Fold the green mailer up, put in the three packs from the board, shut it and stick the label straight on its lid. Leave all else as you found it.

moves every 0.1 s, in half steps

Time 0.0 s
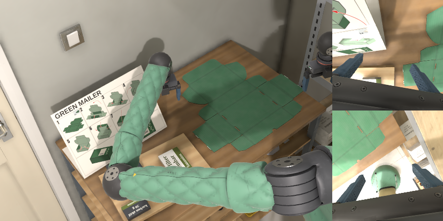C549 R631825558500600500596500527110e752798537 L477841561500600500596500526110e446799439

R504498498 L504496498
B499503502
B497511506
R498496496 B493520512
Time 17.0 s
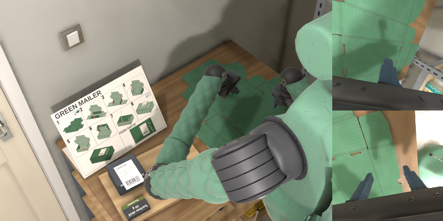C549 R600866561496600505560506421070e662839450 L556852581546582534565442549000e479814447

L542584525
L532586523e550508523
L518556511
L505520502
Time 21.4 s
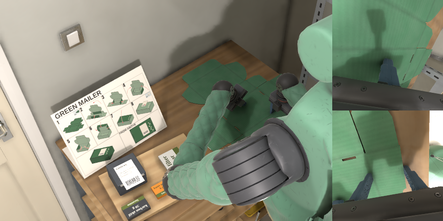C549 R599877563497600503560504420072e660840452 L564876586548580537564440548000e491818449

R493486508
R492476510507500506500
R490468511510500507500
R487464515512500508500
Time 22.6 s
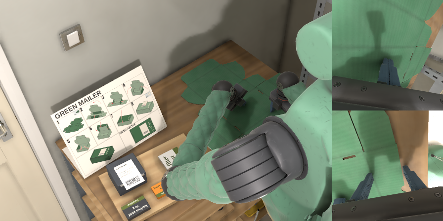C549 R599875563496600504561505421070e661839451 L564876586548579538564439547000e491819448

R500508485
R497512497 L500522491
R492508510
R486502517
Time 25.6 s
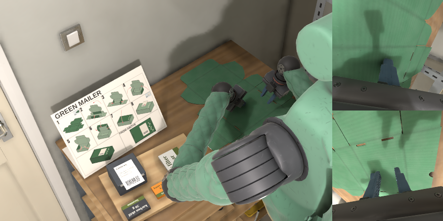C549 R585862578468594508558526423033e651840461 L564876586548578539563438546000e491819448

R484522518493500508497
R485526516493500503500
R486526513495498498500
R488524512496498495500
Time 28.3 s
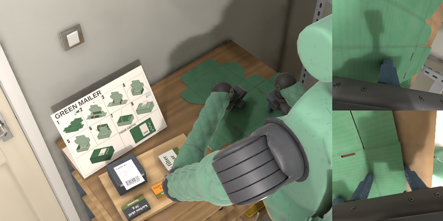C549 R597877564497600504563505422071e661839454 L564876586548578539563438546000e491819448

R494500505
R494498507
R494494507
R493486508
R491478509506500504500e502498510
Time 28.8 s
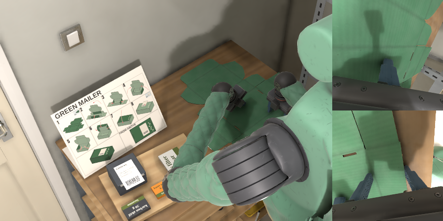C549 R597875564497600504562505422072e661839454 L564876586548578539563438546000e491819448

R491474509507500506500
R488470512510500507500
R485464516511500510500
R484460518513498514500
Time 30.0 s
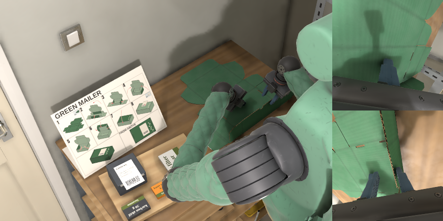C549 R586861577472596510559525423040e655839460 L564876586548578539563438547000e491819448

R477510526493498510493
R480520523493500510500
R481524520493500510497
R484528518495498504500
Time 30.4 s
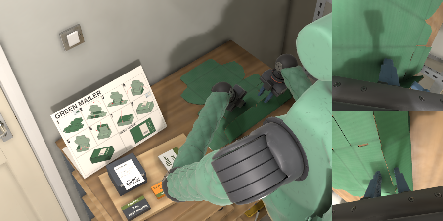C549 R582865582466594505558525422031e650839465 L564876586548578539563438546000e491819448

R485528516496498500500
R489532514496500495500
R489536514496500495500
R490532511
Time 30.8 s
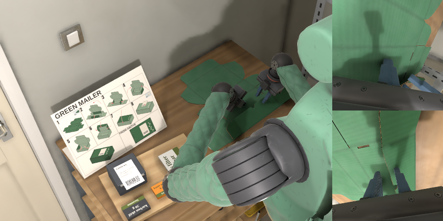C549 R581868584470595500559519422032e647838470 L564876586548578540563437546000e492819448

hold
hold
hold
hold
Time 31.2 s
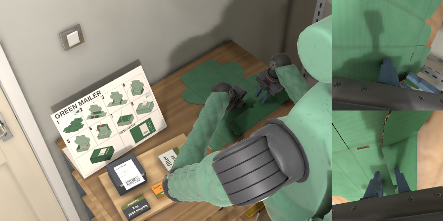C549 R581869584470595499559518422032e647838471 L564876586548578540563437546000e492819448

hold
hold
hold
hold
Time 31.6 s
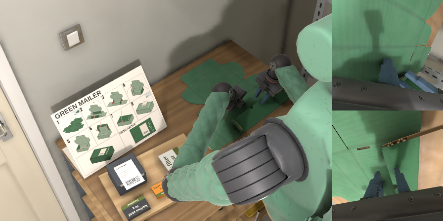C549 R580870585470595500559519422031e647839471 L564876586549578539563438546000e491819448

hold
hold
R507464490e511498504
R511424486500500500500
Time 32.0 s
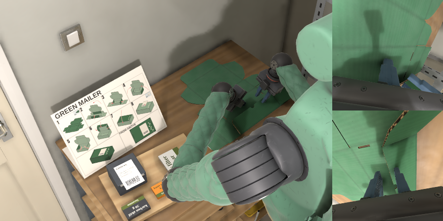C549 R581865584469595500559519422031e648839471 L564876586549578539563438547000e491819448

R500410500498498495500
R481420522496498486500 L503528488
R466452551496498486500 L501508488
R457486570496500491500 L492484488
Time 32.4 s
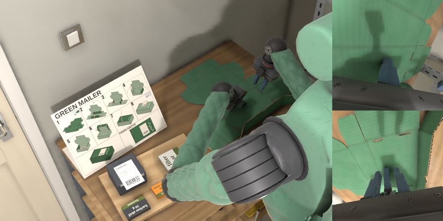C549 R577853591477597497561513422031e644836482 L564876585548579539563438547000e491819447

R453498581497500493500 L467462491
R451500580498500492540 L437446498499500503500
R448504574501500493540 L430454515503498507500e461474516
R444510570502500495540 L439474535507494515500e478472530
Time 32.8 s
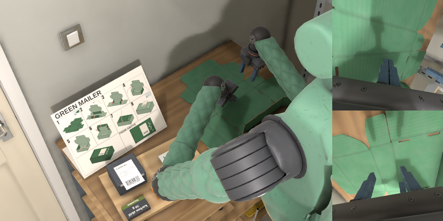C549 R566855609482598495562508422069e634830499 L552868588544580540565441547000e483817447

R439516569500500496540 L449490552511490524500
R438518570500500496540 L453500561512490527500
R436520571502500495500 L455504565513488529500
R436520567502500495500 L452506564513488529500
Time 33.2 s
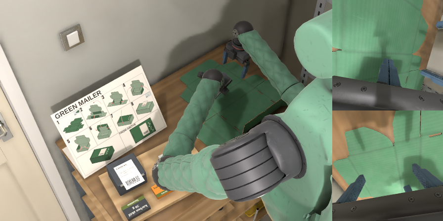C549 R553859624486599495562505422110e622821514 L542868601525583550572450548000e484812454

R433522561502500490500 L453502565515488528500
R433526555502500486500 L456504558512488527500e525476550
R430528554502500486500 L472518535508492518500
R434528552502500486500 L490530511
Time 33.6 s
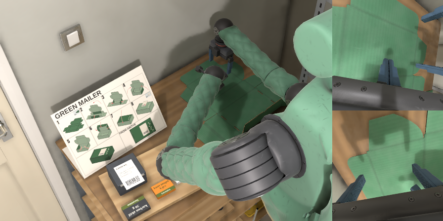C549 R539866637495600494562499422110e607808528 L534872612509582556576458549000e488809461

R442522546502500486500 L498530496
R450518536501498488500 L500518496
R460516532502498490500 L502514495501500502500
R473508519 L503516497
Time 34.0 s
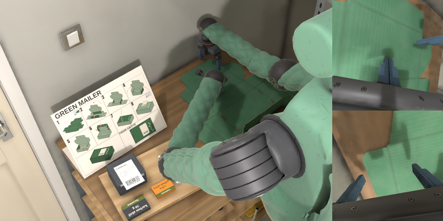C549 R529871646504600495563493422110e592790540 L534875612508582557576458549000e489810461

L503524497500500500500
L503526497
hold
hold
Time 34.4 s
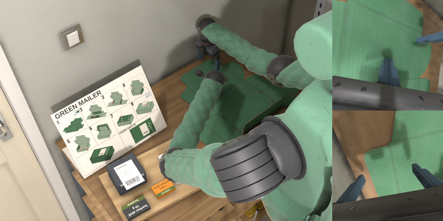C549 R528870646504600495563494422110e590786542 L534876611508581558576457549000e490810461

hold
hold
hold
R505496496
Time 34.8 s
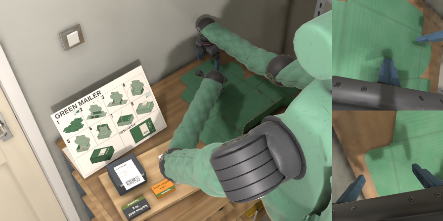C549 R528871646504600495563494422110e590786542 L534876611508581558576457549000e490810461

hold
hold
hold
R499514494 L501526497
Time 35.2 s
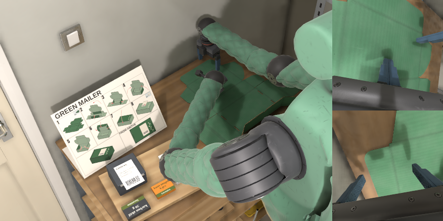C549 R529871646504600495563494422110e590786542 L534876611508581558576457549000e490810461

R499530494
R501530493 L499528498
R505516491 L498528501
R509506485 L498530501
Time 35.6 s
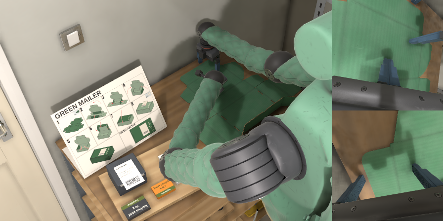C549 R528876646504600496563495422110e588782544 L534876611509581558576457549000e490810461

R513504481 L498530501
R514502483
hold
L496530502
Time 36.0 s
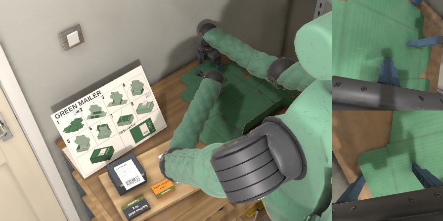C549 R529877645503600497563495422110e590788541 L534876611509581558576457549000e490810461

hold
hold
R508500490
R511500486
R511494486
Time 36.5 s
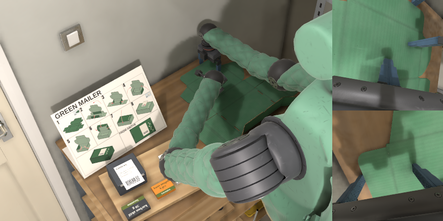C549 R529876645502600497563496422110e591789540 L534876611509581557576457549000e490810461

R513490485
R513484485496500495500
R514480483493500494500
R517476479490500493500
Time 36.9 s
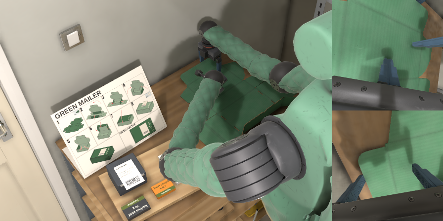C549 R530872644503600496562495422110e593791539 L534876611509581558576457549000e490810461

R518476476488500492500
R521474473485498491500
R522474470483498492487
R522478472481500493500
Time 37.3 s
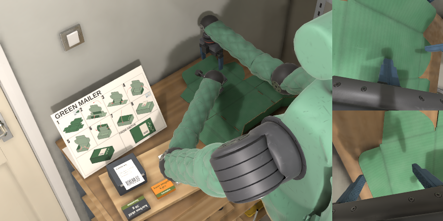C549 R532864641505599491562489422107e594793539 L534876611509581558576457549000e490810461

R519482474478500495471
R522492472476500496500
R523502469477500497482
R522512472482500499500 L496530502
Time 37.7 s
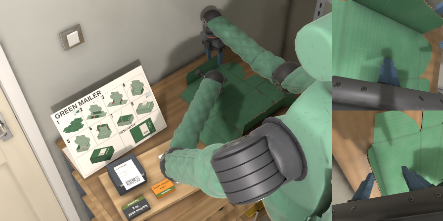C549 R535859638504598480563482424065e595792540 L534876611509581558576457548000e490810462

R522520472483502501485
R522528472486502502500e508496507
R521536475486502504486e508496507
R519544478488502503500e502494508
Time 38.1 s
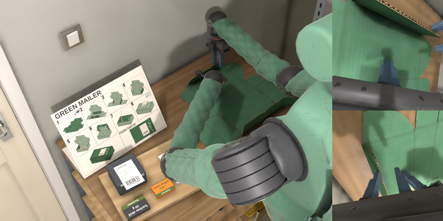C549 R538861634499596473563480425034e599795538 L534876611509581558576457548000e491810462

R515546484491502504497e497494508
R511542486495500504500e500502500
R510526484502500504500e507512492
R511526482504500505500e511518486
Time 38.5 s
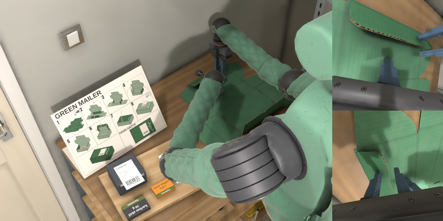C549 R541869631496596472563481425031e601798536 L534876611509581557576457549000e490810461

R510528484506502504500
R508526488506502504500
R506526489504500505500
R503516492502500504500
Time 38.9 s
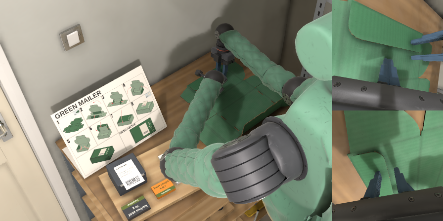C549 R542874630493597476563486424031e604804532 L534876611509581558576457549000e490810461

hold
hold
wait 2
R505492498504486505500
R511478499510474508500 L498530501
